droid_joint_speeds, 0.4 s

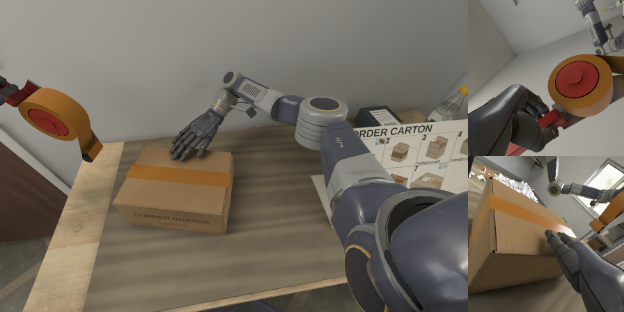R joints 16 79 -91 29 136 -93 -107, 562 -87 109, -9 23 -97, -42 87 25, 29, tips 56 104 74, 27 143 97, 4 153 102, -18 145 97, -39 123 85. L joints 51 54 -32 69 130 -72 -129, 608 277 390, 88 -48 -4, 38 74 -55, 15, tips 19 -28 125, 20 -59 125, 1 -58 123, -12 -57 118, -27 -56 108. Torso joints 569. Base. Head -20 50. Camera 105 -26 626, 60 -22 -77, -34 -94 0

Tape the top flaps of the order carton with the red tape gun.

[0.03, 0.00, -0.01, 0.04, 0.00, 0.01, 0.00, 0.80, 0.000, 0.000, 0.000, 0.000, 0.000, 0.000, 0.001, -0.004, 0.002, 0.000, 0.000, 0.000, 0.000, 0.000, 0.000, 0.01, -0.01, 0.00, 0.02, -0.01, -0.01, 0.00, 0.99, 0.000, 0.000, 0.000, 0.000, 0.000, 0.000, 0.001, 0.002, -0.002, 0.000, 0.000, 0.000, 0.000, 0.000, 0.000, 0.086, 0.000, 0.000, 0.000, 0.00, 0.00]
